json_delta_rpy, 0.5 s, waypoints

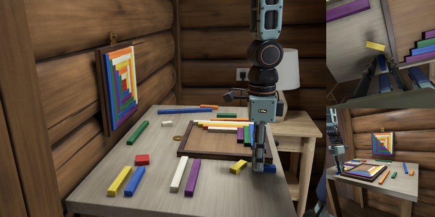R 311 88 32, 0 0 -100, 1 -100 0, 32. Base. Camera 375 802 403, 24 -92 -30, -97 -24 -5

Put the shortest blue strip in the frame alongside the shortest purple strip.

{"arm": {"position": {"x": 0.0, "y": 0.0, "z": 0.3}, "grip": 0.10}, "base": {"forward": -0.1, "left": -0.1, "turn_left": 0.0}}
